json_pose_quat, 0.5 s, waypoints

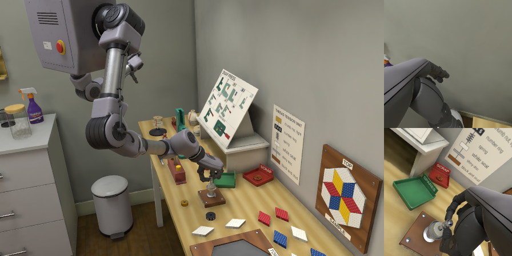R 223 -409 88, 0 0 -100, 82 -57 0, 6, tips 15 30 108, 22 57 109, 5 45 63, -12 42 56, -28 39 51. L 546 418 301, 38 6 -92, 2 -100 -5, 96, tips 15 12 123, 26 -105 124, 5 -106 125, -16 -106 122, -40 -102 103. Camera -637 -1060 779, 70 60 -40, 64 -77 -4
{"right": {"position": [0.223, -0.409, 0.088], "rotation": [0.000, -0.885, -0.466, -0.002], "gripper": 0.006, "thumb": [0.015, 0.030, 0.108], "index": [0.022, 0.057, 0.109], "middle": [0.005, 0.045, 0.063], "ring": [-0.012, 0.042, 0.056], "little": [-0.028, 0.039, 0.051]}, "left": {"position": [0.546, 0.418, 0.301], "rotation": [0.028, -0.981, -0.003, -0.194], "gripper": 0.096, "thumb": [0.015, 0.012, 0.123], "index": [0.026, -0.105, 0.124], "middle": [0.005, -0.106, 0.125], "ring": [-0.016, -0.106, 0.122], "little": [-0.040, -0.102, 0.103]}}

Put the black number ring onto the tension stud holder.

{"right": {"position": [0.166, -0.448, 0.066], "rotation": [0.000, -0.922, -0.388, -0.001], "gripper": 0.029, "thumb": [0.015, 0.015, 0.109], "index": [0.023, 0.076, 0.109], "middle": [0.005, 0.043, 0.073], "ring": [-0.011, 0.040, 0.065], "little": [-0.027, 0.038, 0.058]}}
